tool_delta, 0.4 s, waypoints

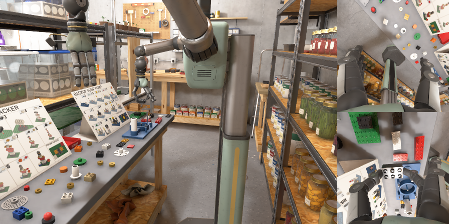R -176 345 1657, 1 100 2, 96 -1 -26, 41, tips 0 -31 144, 23 87 141, 0 28 146, -23 87 141. L -285 105 831, 0 100 1, -48 0 88, 126, tips 0 76 145, 23 -74 147, 0 -74 147, -23 -74 147. Base. Camera 502, 0 25 97, 100 -1 0

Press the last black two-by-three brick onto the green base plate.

R634427559501500502486t500527491i500502499m500461483r500502499 L500500500 B500500500
